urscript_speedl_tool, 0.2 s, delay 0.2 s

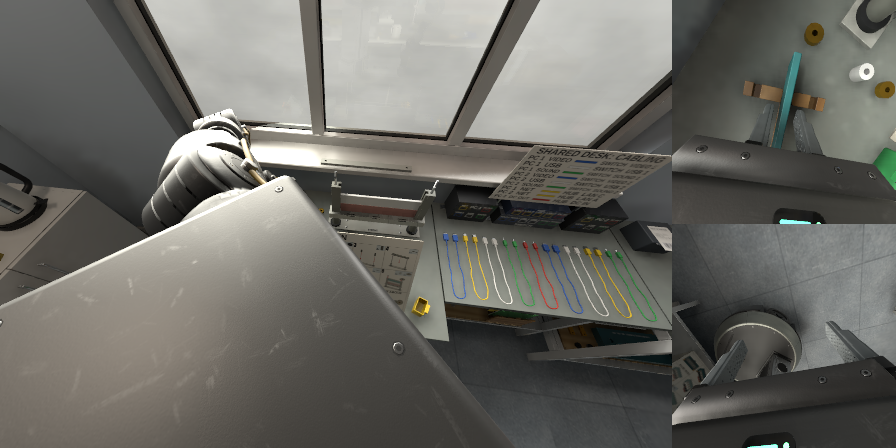R 239 954 -394, 0 100 -1, -17 -1 -99, 110. L -196 815 619, 36 93 10, 27 0 -96, 29. Base. Head 55 57. Camera 1608, 0 83 55, 100 0 0

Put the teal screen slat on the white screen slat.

speedl(in_tool([0.000, 0.000, 0.000, 0.00, 0.00, 0.00]), a=5) # right
rq_move(0) # right
speedl(in_tool([0.000, 0.000, 0.000, 0.00, 0.00, 0.00]), a=5) # left
rq_move(249) # left
set_base([0.000, 0.000, 0.00])
set_head([0.00, 0.00])
